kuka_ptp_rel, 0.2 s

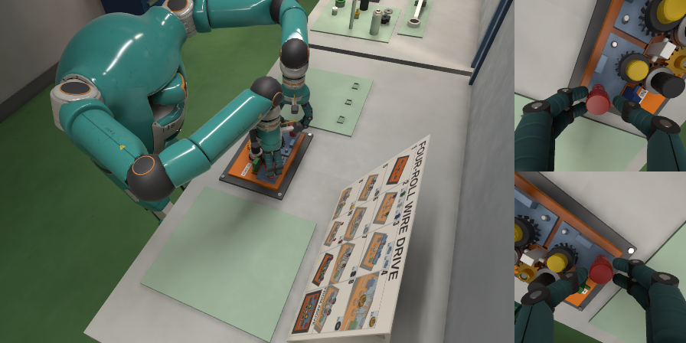R joints 102 49 -63 97 91 -98 121, 502 -85 72, 0 1 -100, 63 -78 0, 31, tips 0 -25 146, 12 24 146, -12 24 147. L joints 104 50 -67 97 -87 96 -90, 501 89 68, -1 1 -100, -94 -35 1, 31, tips 0 25 146, 12 -23 147, -12 -23 146. Torso joints 422. Base. Camera 768 -661 786, -31 57 -76, 91 41 -6

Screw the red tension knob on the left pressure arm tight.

R: PTP_REL {A1 0.03, A2 0.29, A3 -0.11, A4 0.38, A5 -0.13, A6 0.30, A7 -23.52}
R: GRIP(32.6)
R: SET_thumb({thumb_x 0.0, thumb_y -1.2, thumb_z 0.0})
L: PTP_REL {A1 0.22, A2 -0.25, A3 -0.30, A4 -0.45, A5 0.09, A6 0.16, A7 23.70}
L: GRIP(32.2)
L: SET_index({index_x 0.0, index_y -0.9, index_z 0.0})
